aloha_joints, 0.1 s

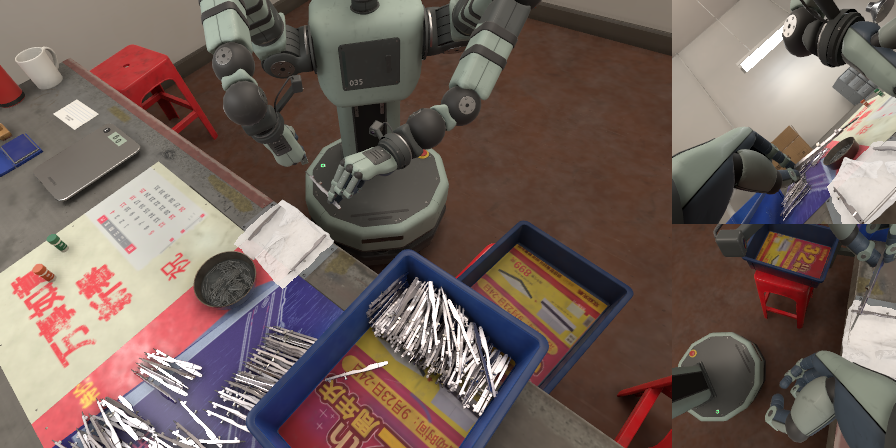R joints 160 12 7 100 -3 -77 -2, 381 -175 774, -81 6 -59, 58 30 -76, 4, tips 14 28 91, 15 51 92, 6 37 62, -9 34 55. L joints 135 10 32 98 -31 17 -42, 570 -100 806, 37 -65 -67, -45 51 -74, 0, tips 12 -33 105, 14 -45 106, 5 -38 52, -9 -36 47. Torso joints 371. Camera 1034 -54 1348, -60 -7 -80, 4 99 -12
[2.354, 0.183, 0.561, 1.703, -0.536, 0.297, -0.725, 0.00, 0.012, -0.033, 0.105, 0.014, -0.045, 0.106, 0.005, -0.038, 0.052, -0.009, -0.036, 0.047, 2.787, 0.213, 0.128, 1.752, -0.055, -1.342, -0.044, 0.05, 0.014, 0.028, 0.091, 0.015, 0.051, 0.092, 0.006, 0.037, 0.062, -0.009, 0.034, 0.055, 0.371]

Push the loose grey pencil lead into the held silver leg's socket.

[2.299, 0.193, 0.554, 1.625, -0.607, 0.197, -0.738, 0.00, 0.014, -0.044, 0.101, 0.016, -0.035, 0.102, 0.005, -0.038, 0.052, -0.009, -0.036, 0.047, 2.735, 0.181, 0.143, 1.712, -0.107, -1.387, -0.127, 0.05, 0.014, 0.028, 0.091, 0.015, 0.051, 0.092, 0.006, 0.037, 0.062, -0.009, 0.034, 0.056, 0.371]
